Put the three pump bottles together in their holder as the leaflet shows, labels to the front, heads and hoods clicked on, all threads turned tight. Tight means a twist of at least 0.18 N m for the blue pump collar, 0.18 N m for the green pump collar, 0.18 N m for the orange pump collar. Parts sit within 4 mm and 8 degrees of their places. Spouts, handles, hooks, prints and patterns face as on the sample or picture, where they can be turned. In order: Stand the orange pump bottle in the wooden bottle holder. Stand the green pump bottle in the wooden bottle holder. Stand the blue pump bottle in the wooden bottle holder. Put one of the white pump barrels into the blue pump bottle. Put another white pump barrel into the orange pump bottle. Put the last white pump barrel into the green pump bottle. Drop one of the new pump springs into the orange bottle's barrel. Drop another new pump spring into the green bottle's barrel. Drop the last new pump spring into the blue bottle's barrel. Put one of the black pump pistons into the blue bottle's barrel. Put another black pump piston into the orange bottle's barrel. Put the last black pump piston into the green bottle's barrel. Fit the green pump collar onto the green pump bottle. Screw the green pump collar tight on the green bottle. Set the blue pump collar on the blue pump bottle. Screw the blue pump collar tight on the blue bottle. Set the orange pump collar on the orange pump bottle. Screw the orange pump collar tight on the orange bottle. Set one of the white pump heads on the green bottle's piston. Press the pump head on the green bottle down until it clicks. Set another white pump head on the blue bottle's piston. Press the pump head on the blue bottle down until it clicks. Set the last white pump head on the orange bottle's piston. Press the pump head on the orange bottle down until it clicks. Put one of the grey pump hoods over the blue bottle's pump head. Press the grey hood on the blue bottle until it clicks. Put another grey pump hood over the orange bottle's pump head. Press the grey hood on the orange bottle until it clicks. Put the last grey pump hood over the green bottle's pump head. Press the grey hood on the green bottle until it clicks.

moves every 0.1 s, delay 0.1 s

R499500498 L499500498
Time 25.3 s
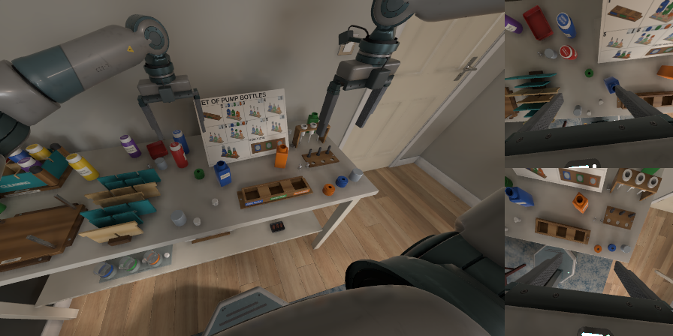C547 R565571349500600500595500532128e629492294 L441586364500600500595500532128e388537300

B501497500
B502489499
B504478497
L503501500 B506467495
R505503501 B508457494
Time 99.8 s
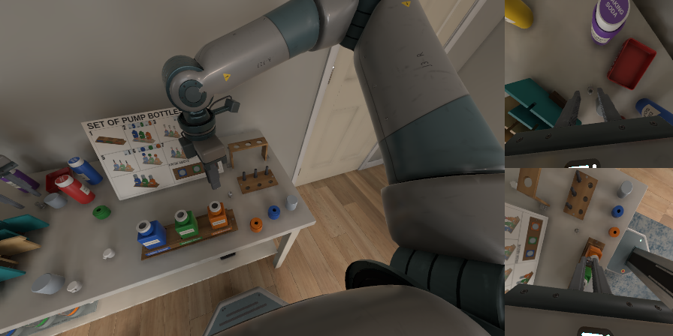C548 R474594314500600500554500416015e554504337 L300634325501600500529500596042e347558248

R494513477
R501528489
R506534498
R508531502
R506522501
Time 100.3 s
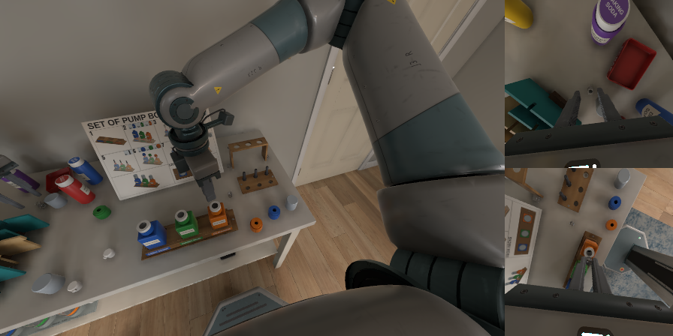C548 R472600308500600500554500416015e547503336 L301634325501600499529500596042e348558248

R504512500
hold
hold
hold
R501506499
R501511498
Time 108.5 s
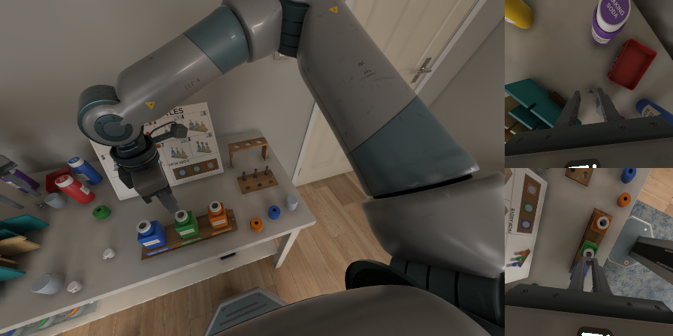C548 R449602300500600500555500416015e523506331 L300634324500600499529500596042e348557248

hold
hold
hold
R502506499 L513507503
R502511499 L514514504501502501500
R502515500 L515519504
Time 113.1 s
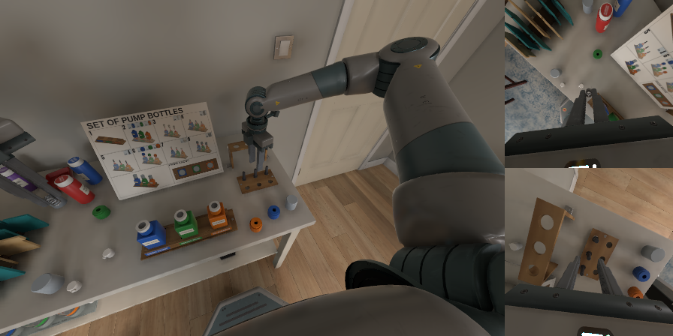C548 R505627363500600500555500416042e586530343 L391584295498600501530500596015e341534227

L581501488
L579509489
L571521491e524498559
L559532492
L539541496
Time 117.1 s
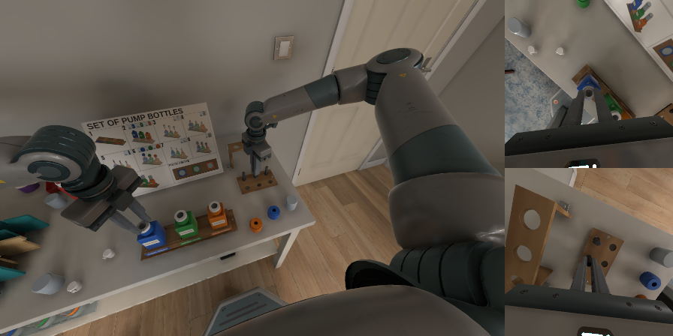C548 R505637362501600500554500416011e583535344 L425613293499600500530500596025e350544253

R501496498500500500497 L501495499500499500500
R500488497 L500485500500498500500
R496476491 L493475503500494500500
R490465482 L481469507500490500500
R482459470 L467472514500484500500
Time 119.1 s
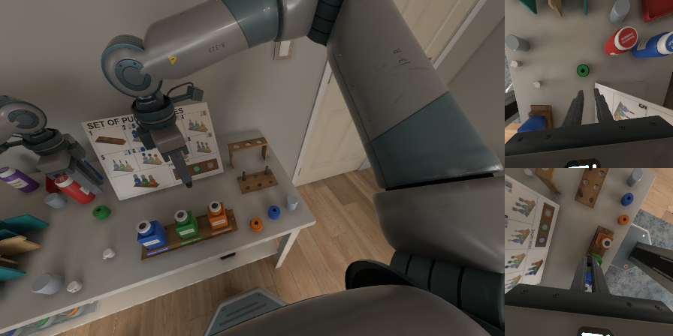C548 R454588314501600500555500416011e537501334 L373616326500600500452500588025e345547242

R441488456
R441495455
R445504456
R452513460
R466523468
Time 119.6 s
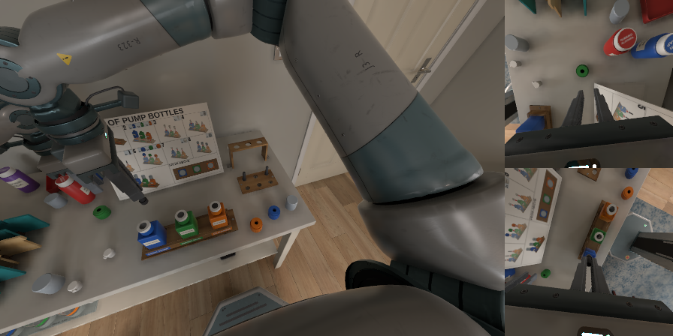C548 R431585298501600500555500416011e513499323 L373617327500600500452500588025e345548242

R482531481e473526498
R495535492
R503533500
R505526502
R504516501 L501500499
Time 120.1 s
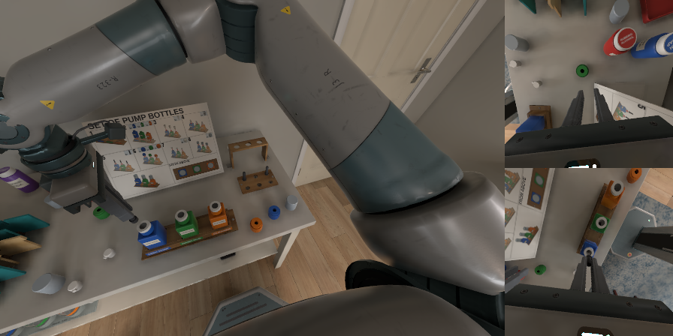C548 R425597292501600500555500416011e502505320 L373617327500600500452500588025e345548243

hold
hold
hold
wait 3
R501505499
R501510499499500501500
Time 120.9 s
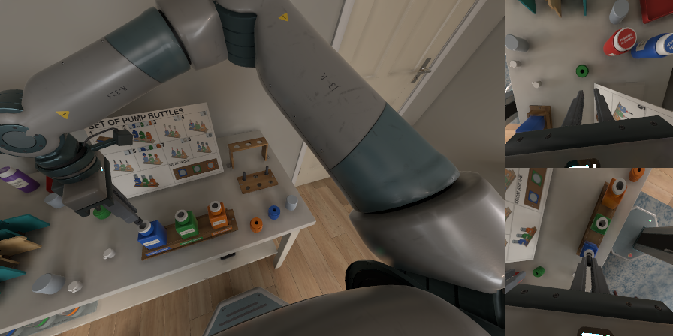C548 R426600293500600500555500416011e502507321 L373617327500600500452500588025e345548242

R501514499
R501515499
R501515499
R502516499
R502516499
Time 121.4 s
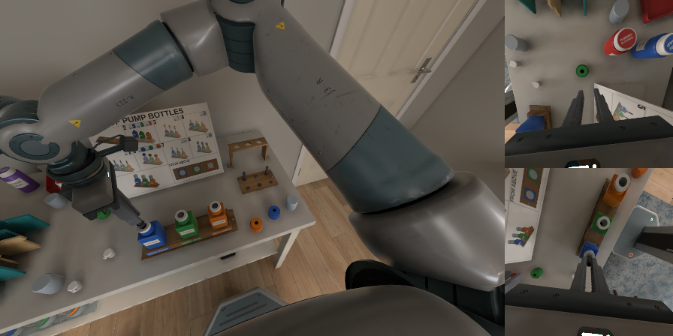C548 R426604293500600499555499416011e502509322 L373617327500600500452500588025e345548242

R501515499
R501515499
R501514499
R501511499
hold
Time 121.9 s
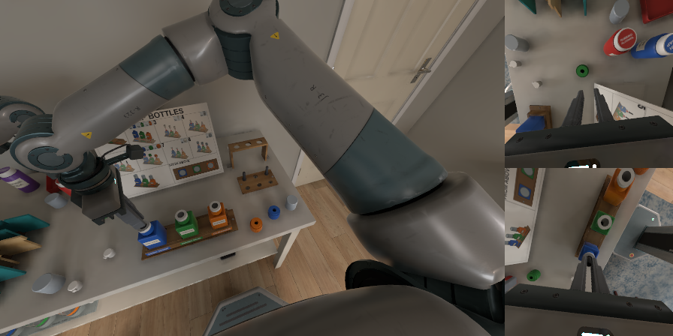C548 R426609293500600499555499416011e500513323 L373617327500600500452500588025e345548243

hold
hold
hold
R501502499501500500510 L502500499500500500517
hold
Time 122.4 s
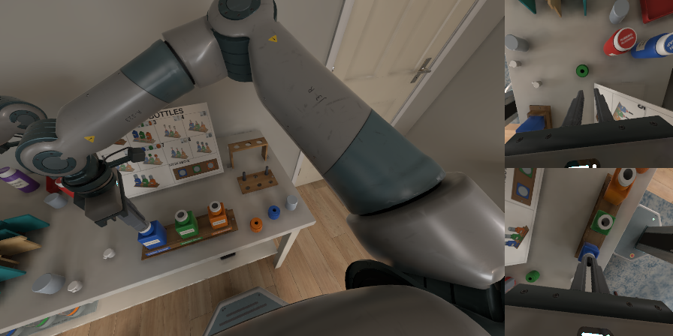C548 R426611293500600499555499416011e500513323 L373617327500600500452500588026e345548243

hold
hold
R501498499 L503500499
R502489499 L512499502
R503478499 L524499505500499500500
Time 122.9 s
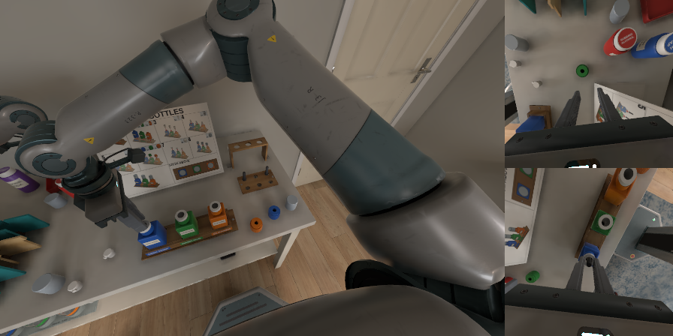C548 R426611293500600500555500416021e500513323 L373617327500600500452500588042e345548243

R511466500500502500500 L541498509e517499537
R523459501500503500500e525483508 L556497511500498500500
R538458502500504500500e538478512 L566494513
R552460504500505500500e548477516 L571491514500498500500
R560464504500505500500e556480518 L573491515
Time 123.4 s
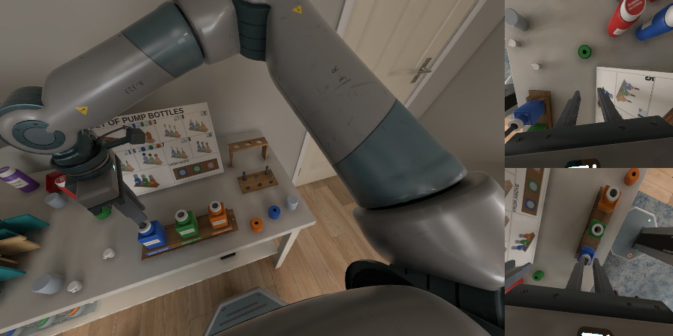C548 R433598294500600500552500415021e507505323 L391615331500600500450500587042e349545251

R565468505500505500500e560484519 L573490516500499500500
R567471505500504499500e563487518 L573489516500499500500
R569473505500503499500e566490517 L572488516500499500500
R569475505500503499500e568494515 L572487517500498500500
R570476506e571496513 L572487518
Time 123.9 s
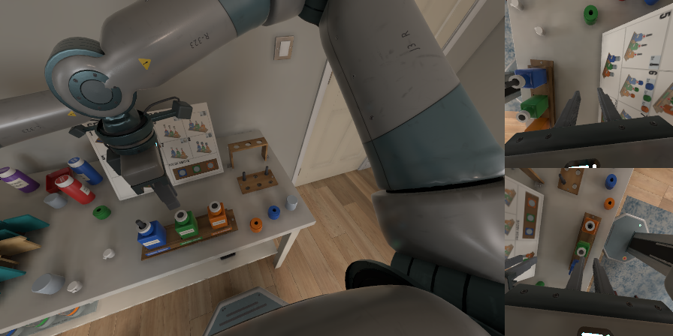C548 R460584296499600500547501412021e535492327 L420611338500600500449500586042e364541273

R570477507500503499500e573500511 L572488519
R570476507e575503509 L572489519
R570476507499502499500e576506506 L572491519500499499500
R569476508499502499500e578509503 L572493520
R569476508e578512499 L572496520501499500500
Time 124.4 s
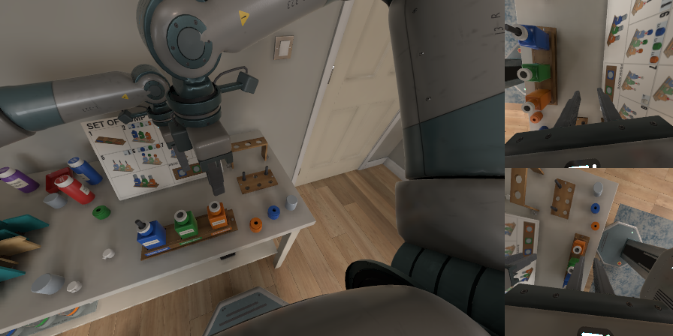C548 R484576300499600500544500410021e558488327 L445607345500600499448500585042e378538286

R568475508e578515496 L572499520501499500500
R568474508500501499500e577518493 L572503519
R567474508e575521490 L572506518
R565474508500501499500e571523487 L571512517501499500500
R561476506500501499500 L569517516
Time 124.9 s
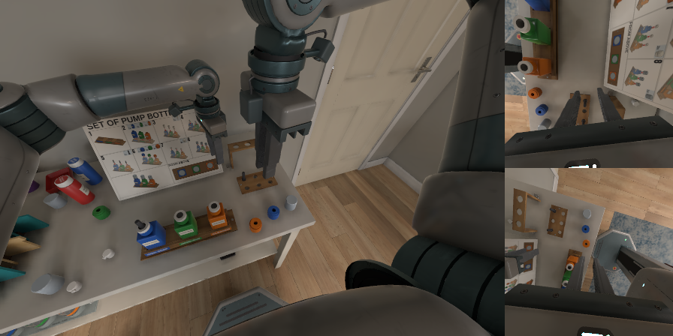C548 R510566304499600500543500410021e590490322 L472607354499600499447500585042e401537300

R550480504500501499500 L562524514
R538484502 L551530511501499499500
R522490501 L532536505
L514538500
L501537497
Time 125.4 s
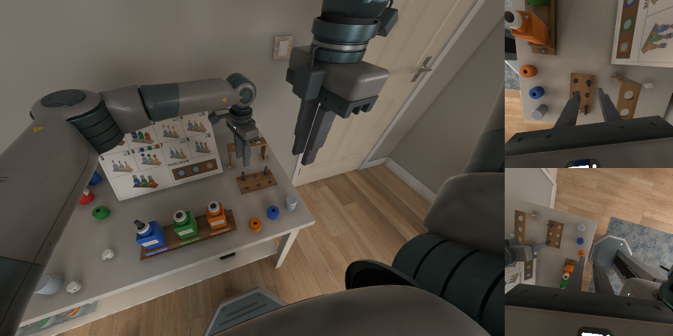C548 R527559306500600500542500409021e611496315 L492619359499600500446500584042e423545308

L496531495
L496521496
hold
hold
hold
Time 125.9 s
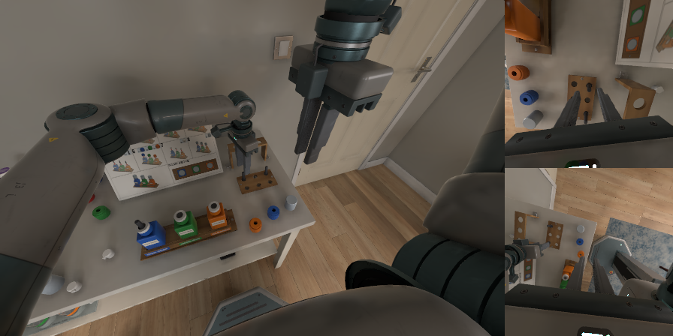C548 R527559306500600500542500409021e612497315 L492627358500600500446500584042e422549308

hold
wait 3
R497499496
hold
hold
R497499497
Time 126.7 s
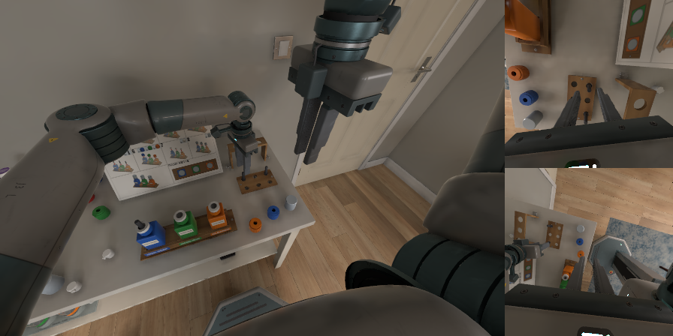C548 R527559306500600500542500409021e611496315 L492627358500600500446500584042e422550308

hold
hold
hold
L499507498
L499514498
L498520498
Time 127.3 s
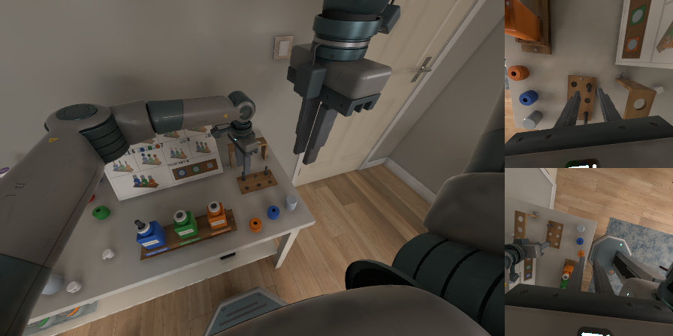C548 R527559306500600500542500409021e611496315 L492627358500600500446500584042e422550308

L499521499
L499520499500500500500
L500518498
L500513498
L500507498
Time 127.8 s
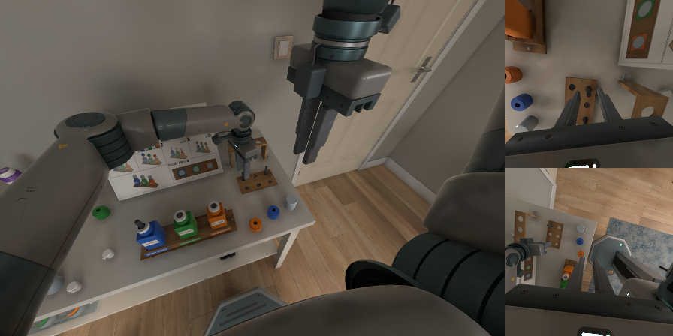C548 R527559306500600500542500409021e611496315 L492635358500600500446500584042e422554308

hold
hold
hold
L500500498500500500466
hold
hold
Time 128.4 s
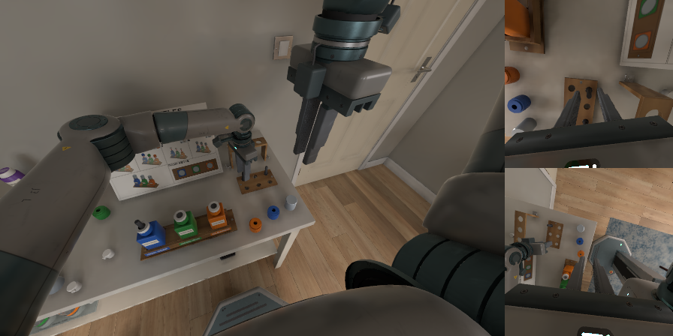C548 R527559306500600500542500409021e611496315 L492637358500600500446500584040e422555308

hold
L500499498
L499492498
L499482496
L497469489
L495458480
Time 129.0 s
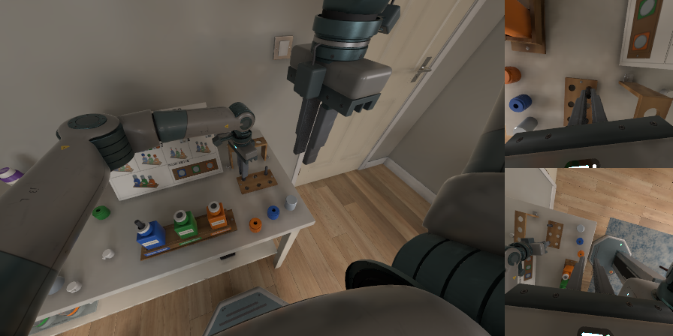C548 R527559306500600500542500409021e611496315 L491634358500600500446500584011e421553308

L493450470
L491445463
L489445456
L488445453
L486447450
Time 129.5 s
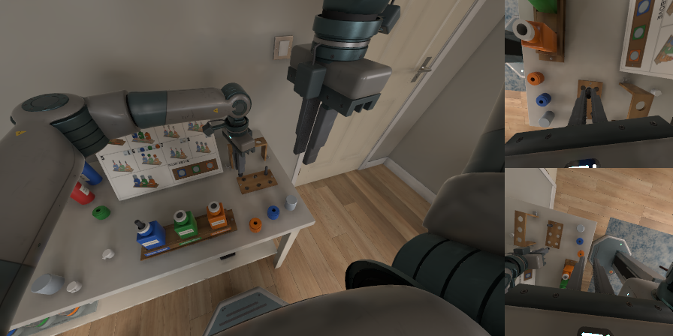C548 R527559306500600500542500409021e611496315 L488614346500600501446499584011e412540305

L484448449
L481450447
L479453446
L477458444
L476465444
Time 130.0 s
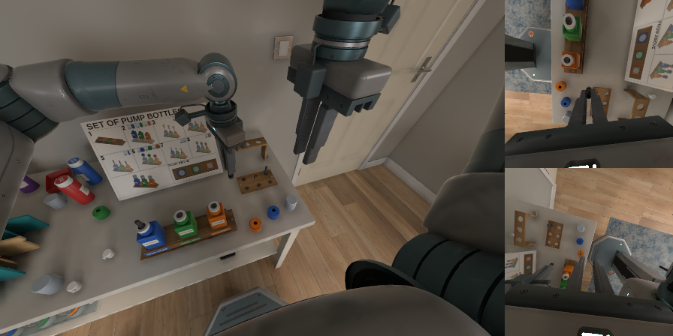C548 R527559306500600500542500409021e611496315 L483596329500600501446499584011e403529300

L479480448
L482496455
L485516466
L487528477
L490533486
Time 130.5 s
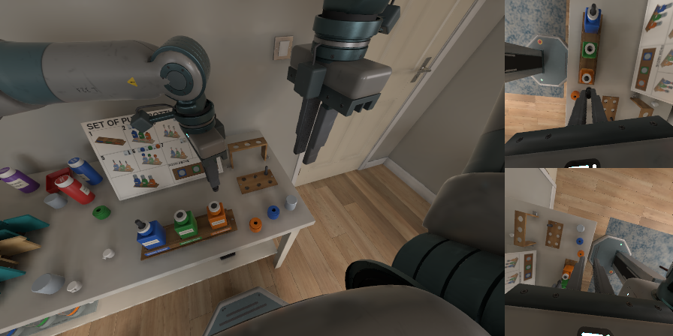C548 R527559306500600500542500409021e611496315 L474590310500600501446499584011e392525293

L492530491
L494520494
L497511496
hold
hold
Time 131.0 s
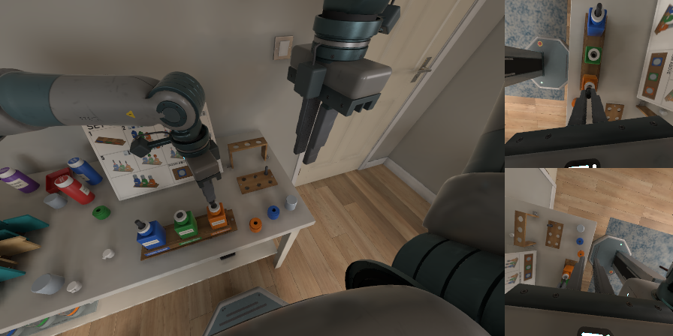C548 R527559306500600500542500409021e611496315 L471599308500600500446500584011e389530293

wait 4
L500501498
hold
hold
L501505499
L501510500
L502514500
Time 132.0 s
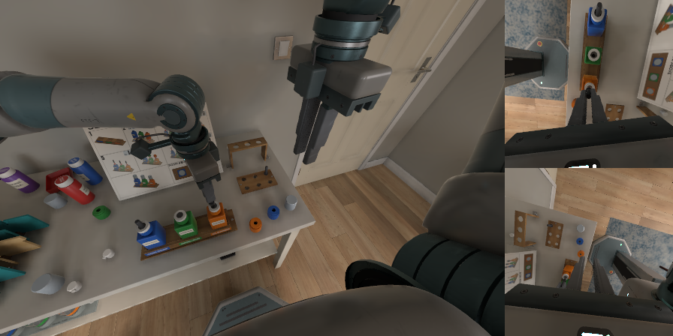C548 R527559306500600500542500409021e611496315 L471600308500600500446500584011e389531293

L501516500
L501516499
L501516499
L500515498
L500515498
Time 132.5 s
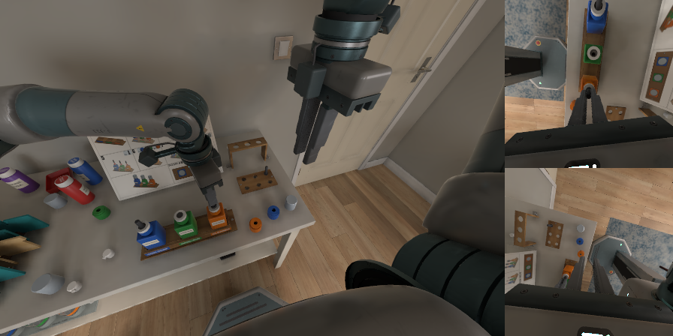C548 R527559306500600500542500409021e611496315 L472606308500600500446500584011e389535294

L500515498
L500515498
hold
hold
hold
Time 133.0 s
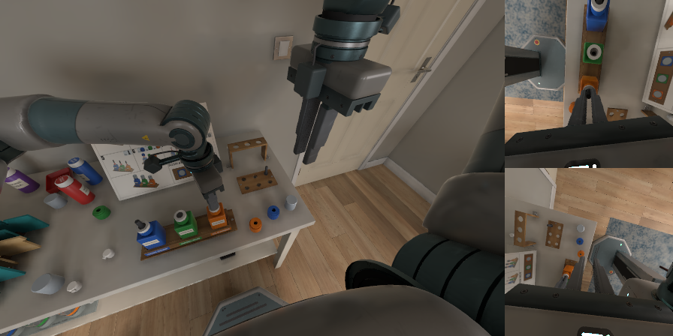C548 R527559306500600500542500409021e611496315 L472610308500600500446500584011e389538295

hold
R499500498500500500521 L500503498500500500540
L500503498500500500540
L500503498500500500540
L500500498500500500522
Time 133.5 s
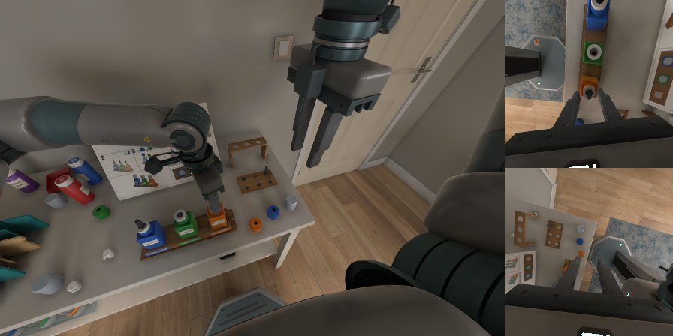C548 R527559306500600500542500409042e611496315 L472611308500600500446500584051e389539295

R499499497
hold
R499501499 L500498498
R497507505 L500489498
R495516514 L498477499500498499500
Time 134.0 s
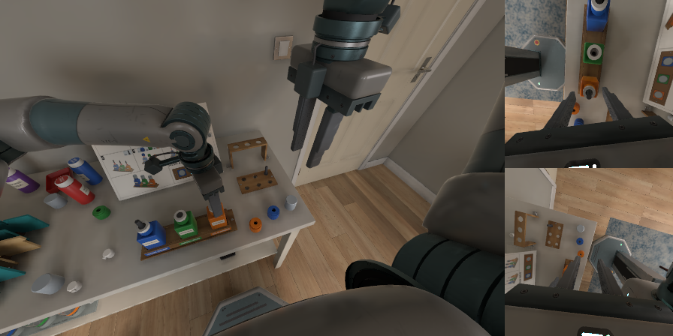C548 R527559306500600500542500409042e611496315 L472611308500600500446500584065e389539295

R491527526e489522523 L488465501500493500500
R488537536e486527527 L475459503500487500500
R486543543501501500500 L457462506500481500500e462483470
R484547547 L442471508500477500500e452490462
R484548549 L431482510500476500500e447501457
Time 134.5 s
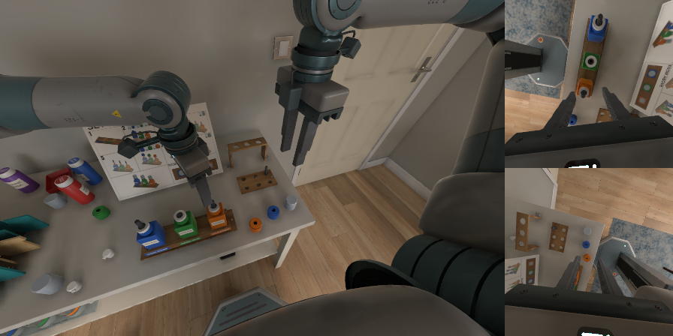C548 R523573320500600499541499409042e608504323 L461597310500600500432500573065e380530286

R484549550 L426492510500475500500e448508455
R485549551501501500500 L424501511500475500500e451515455
R486548552 L424507511500474500500e457518457
R486548552 L424512510500474501500e461521459
R486548553501501501500 L424516510500474501500e466522461
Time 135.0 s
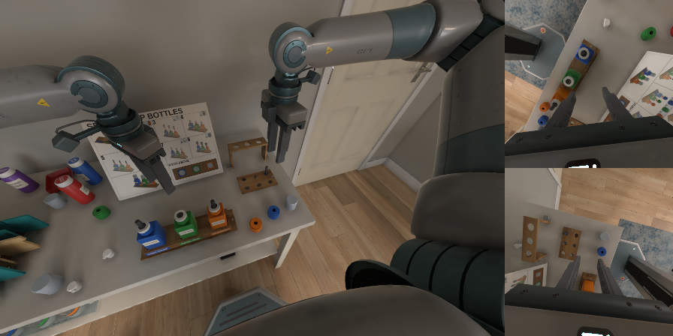C548 R517591340501600499541499409042e603515331 L432596315501600500411501546065e360532267

R487549553 L425518509500475501500e471521464
R489550552 L425520509501475501500
R493552548 L426521508501475501500
R498554543501501500500 L426521508501475501500
R504552532 L426523507500474501500
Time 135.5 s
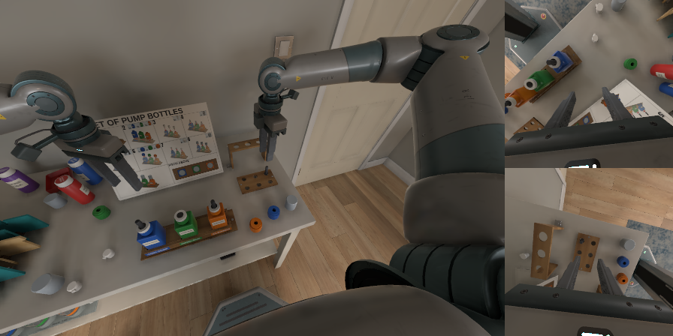C548 R514611360500600499540499408042e597527338 L403604319501600500401501514065e349539250

R508548522 L426523506500474501500
R510540513e490526509 L427525504500475501500
R510532507 L428527502500475501500
R507520503 L432532499501476501500
L439538496501477501500e497519495
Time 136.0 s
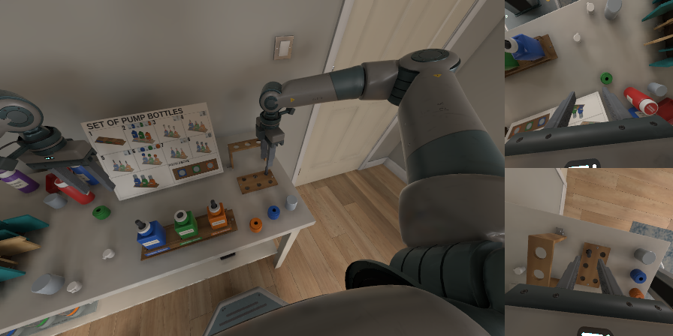C548 R516625366500600499539499408042e597534340 L377612321500600499401500483065e344544240

L457542491501481501500e498520497
L474544488500485501500e500519502
L490540487
R501501499 L497534488500495500500
L501522492
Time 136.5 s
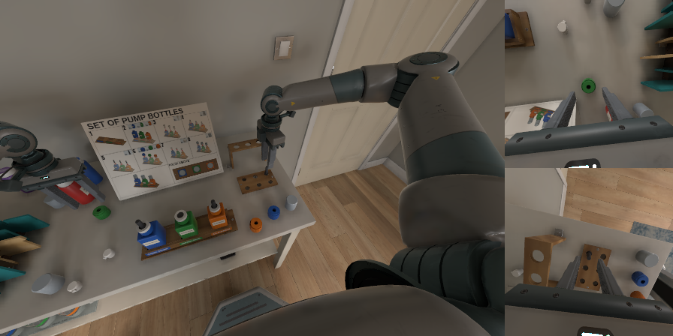C548 R517627367500600500539500408042e598536340 L363628318500600499408500462065e341550233

hold
hold
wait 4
R501500499
R503501500 L502500499
hold
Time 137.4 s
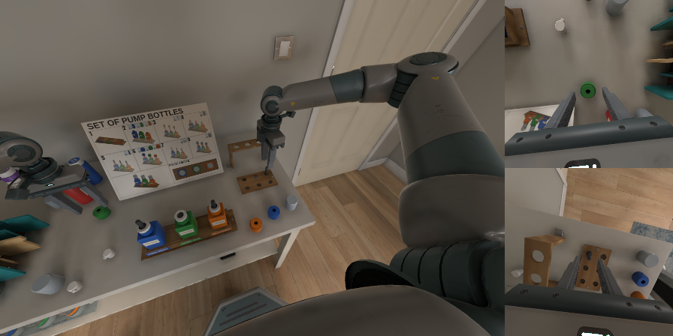C548 R517627367500600500539500408042e598536340 L363633317500600500408500461065e341553232

hold
hold
hold
R500508498
R500515497
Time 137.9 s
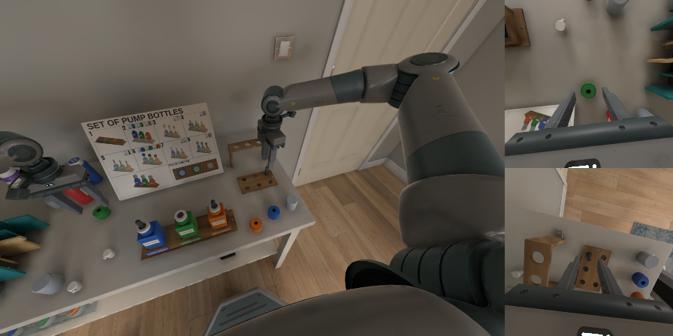C548 R517627367500600500539500408042e598536340 L363633317500600500408500461065e341553232

R500521497
R501522497
R501521498501500501500
R501518499
L501500499
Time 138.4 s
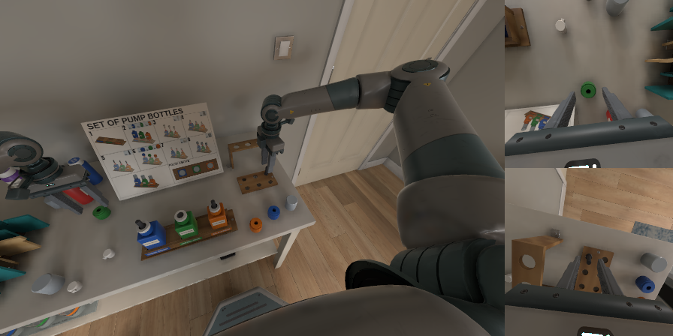C548 R517634367500600500539500408042e597540340 L363633317500600499408500461065e341553232

R501507498
hold
hold
hold
R501501499500501500466
hold
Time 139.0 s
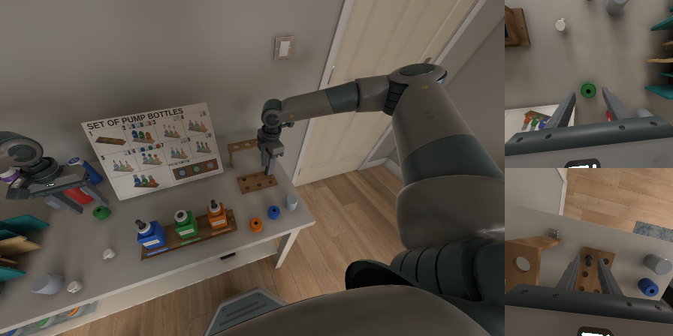C548 R517637366499600501539501408042e597541341 L363633317500600500408500461065e341553232

hold
hold
R501499498
R500492498
R498482496
R489471489e482487505
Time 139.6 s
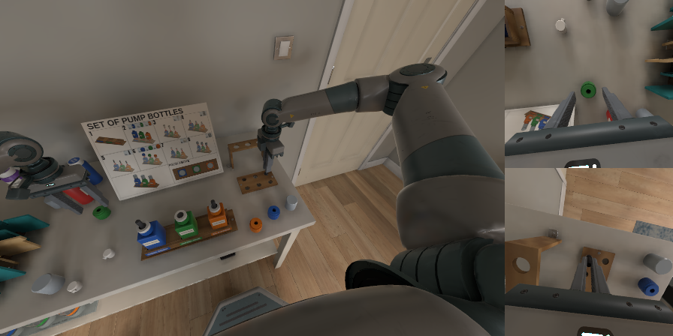C548 R517636366499600500538501408011e597541340 L363633317500600499408500461065e341553232

R479462481
R467459471
R459459464
R454461459499499499500
R452462456
